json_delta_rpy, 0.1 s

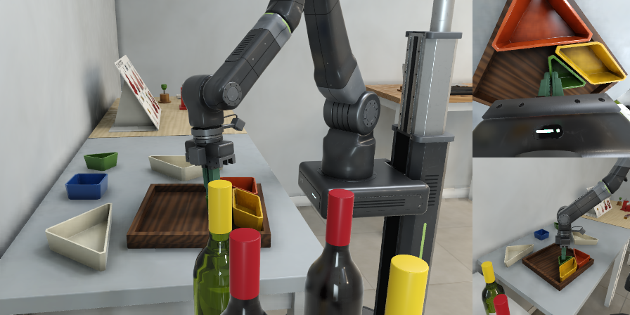R 465 246 49, -7 8 -99, -62 78 11, 4. Base. Camera 533 1152 416, -12 -95 -30, -99 13 0

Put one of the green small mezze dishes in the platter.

{"arm": {"grip": 0.18}}
